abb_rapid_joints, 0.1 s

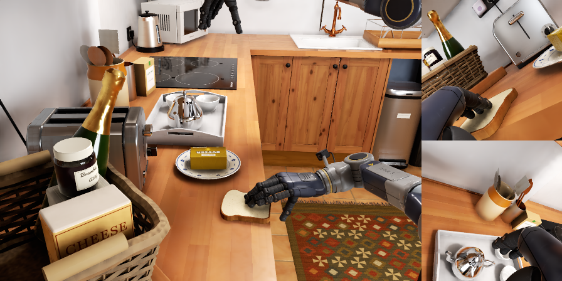R joints 44 101 -70 93 65 -102 76, 544 -234 362, 1 3 -100, 84 -54 -1, 96, tips 15 -12 123, 21 106 124, 4 106 125, -13 107 122, -28 104 102. L joints 47 17 -127 85 -62 -87 108, 412 40 -12, 61 12 -79, -76 -23 -62, 96, tips 15 12 123, 21 -104 125, 4 -107 125, -12 -106 122, -28 -105 102. Torso joints 713. Camera 498 780 519, 6 -90 -43, -100 -7 1
T_ROB_R: MoveAbsJ [44.2,101.1,-69.6,93.0,65.4,-101.6,75.8], vmax, fine, tool0;
T_ROB_R: g_MoveTo 96.0;
T_ROB_R: Set_thumb [14.9,-12.0,123.1];
T_ROB_R: Set_index [21.1,105.6,124.2];
T_ROB_R: Set_middle [3.9,106.3,125.3];
T_ROB_R: Set_ring [-12.6,106.7,121.6];
T_ROB_R: Set_little [-28.2,104.3,102.2];
T_ROB_L: MoveAbsJ [47.3,16.8,-127.0,84.9,-61.5,-87.3,107.6], vmax, fine, tool0;
T_ROB_L: g_MoveTo 96.0;
T_ROB_L: Set_thumb [14.8,12.2,122.9];
T_ROB_L: Set_index [21.4,-103.9,124.8];
T_ROB_L: Set_middle [4.0,-106.6,125.4];
T_ROB_L: Set_ring [-12.5,-106.4,121.8];
T_ROB_L: Set_little [-27.7,-104.7,102.0];
Set_torso [713.2];

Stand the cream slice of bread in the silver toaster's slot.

T_ROB_L: MoveAbsJ [47.5,17.4,-131.2,85.6,-60.7,-90.8,109.2], vmax, fine, tool0;
T_ROB_L: Set_thumb [14.9,11.8,123.3];
T_ROB_L: Set_index [21.4,-105.7,124.7];
T_ROB_L: Set_middle [4.1,-106.0,125.3];
T_ROB_L: Set_ring [-12.5,-106.6,121.7];
T_ROB_L: Set_little [-27.6,-104.8,101.9];
